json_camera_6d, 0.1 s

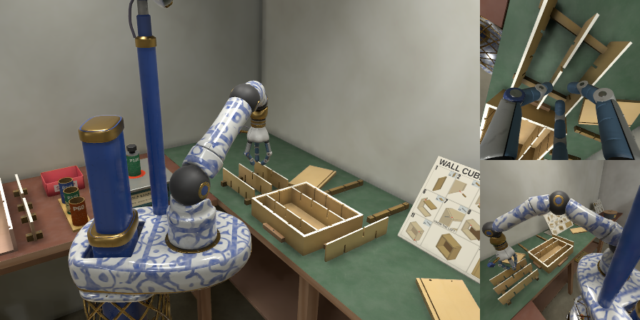R 71 3 1782, 0 92 39, 85 -21 49, 29, tips 0 -22 147, 19 11 147, -20 11 147. Base. Camera 838, -1 -92 -40
{"arm": {"position": [0.071, 0.003, 1.782], "rotation": [-0.533, -0.327, 0.781, 0.846, -0.210, 0.490], "gripper": 0.029, "thumb": [0.000, -0.022, 0.147], "index": [0.019, 0.011, 0.147], "middle": [-0.020, 0.011, 0.147]}, "base": [0.000, 0.000, 0.000]}

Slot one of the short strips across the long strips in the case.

{"arm": {"position": [0.066, 0.014, 1.797], "rotation": [-0.536, -0.331, 0.776, 0.844, -0.216, 0.491], "gripper": 0.029, "thumb": [0.000, -0.022, 0.147], "index": [0.020, 0.011, 0.147], "middle": [-0.020, 0.011, 0.147]}, "base": [0.000, 0.000, 0.000]}
